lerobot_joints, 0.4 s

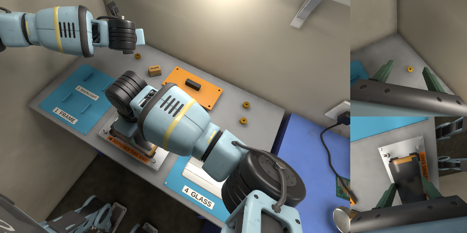R joints 67 8 -88 92 56 -89 -4, 342 34 64, -2 -1 -100, -100 1 2, 67. L joints 68 28 -78 81 16 -85 -82, 599 251 117, 55 45 -71, 64 -77 2, 77. Torso joints 499. Base. Camera 183 -156 624, 42 19 -89, 50 -87 4
{"right_j1.pos": 66.6, "right_j2.pos": 7.6, "right_j3.pos": -88.5, "right_j4.pos": 92.3, "right_j5.pos": 55.7, "right_j6.pos": -88.9, "right_j7.pos": -4.4, "right_grip.pos": 61, "left_j1.pos": 68.0, "left_j2.pos": 27.7, "left_j3.pos": -77.6, "left_j4.pos": 81.1, "left_j5.pos": 15.9, "left_j6.pos": -84.8, "left_j7.pos": -81.6, "left_grip.pos": 70, "t1.pos": 499.4, "forward.pos": 0.0, "left.pos": 0.0, "turn_left.pos": 0.0}

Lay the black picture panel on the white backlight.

{"right_j1.pos": 66.0, "right_j2.pos": 7.5, "right_j3.pos": -89.1, "right_j4.pos": 91.5, "right_j5.pos": 55.0, "right_j6.pos": -87.9, "right_j7.pos": -5.1, "right_grip.pos": 56, "left_j1.pos": 68.0, "left_j2.pos": 27.7, "left_j3.pos": -77.6, "left_j4.pos": 81.1, "left_j5.pos": 15.9, "left_j6.pos": -84.8, "left_j7.pos": -81.6, "left_grip.pos": 70, "t1.pos": 499.4, "forward.pos": -0.2, "left.pos": -0.3, "turn_left.pos": 0.0}
